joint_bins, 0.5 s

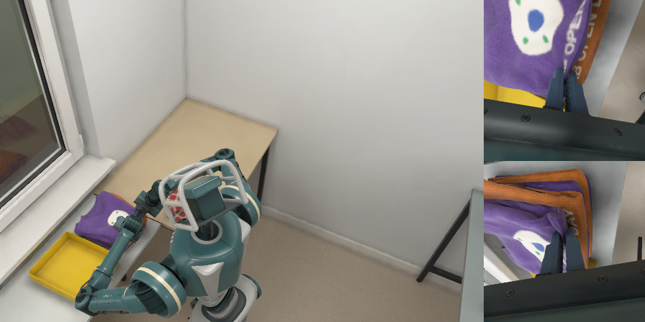R joints 72 45 -88 116 -124 62 150, 471 -99 113, 40 29 -87, -86 -20 -47, 6. L joints 50 19 -67 113 -151 94 173, 453 5 112, 49 -14 -86, -87 -18 -47, 5. Torso joints 414. Base. Camera -484 677 1649, 37 -61 -70, -81 -58 7

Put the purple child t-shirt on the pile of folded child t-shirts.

128 128 128 128 128 128 128 56 128 128 128 128 128 128 128 56 128 128 128 128
